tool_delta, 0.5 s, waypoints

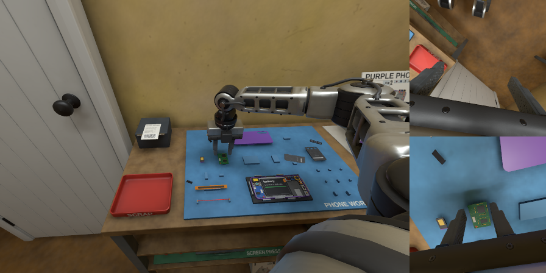R 64 438 449, 0 100 0, 100 0 6, 41. L -272 171 42, 0 100 0, -82 0 -57, 110. Base. Head -35 39. Camera 477, 0 64 77, 100 0 0

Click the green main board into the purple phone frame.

R484500493500500500503 E501500
